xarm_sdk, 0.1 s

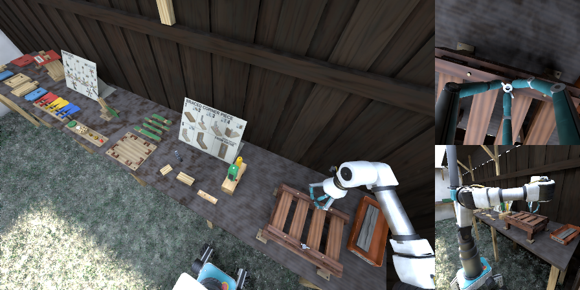R 612 -244 159, -1 1 -100, -23 -97 -1, 18, tips 0 -16 198, 14 8 198, -13 7 197. Base. Camera 160 27 988, 49 29 -82, 50 -87 -1
arm.set_servo_cartesian([611.8, -244.5, 158.6, -179.7, 0.4, -13.4])
arm.set_gripper_position(88)
arm.move_thumb(0.0, -16.0, 197.8)
arm.move_index(13.6, 8.1, 197.7)
arm.move_middle(-12.7, 7.0, 197.4)
base.move(0.0, 0.0, 0.0)

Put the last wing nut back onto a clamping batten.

arm.set_servo_cartesian([611.3, -244.6, 160.6, -179.7, 0.4, -13.3])
arm.set_gripper_position(177)
arm.move_thumb(0.0, -28.0, 198.8)
arm.move_index(21.6, 13.1, 198.8)
arm.move_middle(-21.7, 12.6, 198.5)
base.move(0.1, 0.1, 0.0)
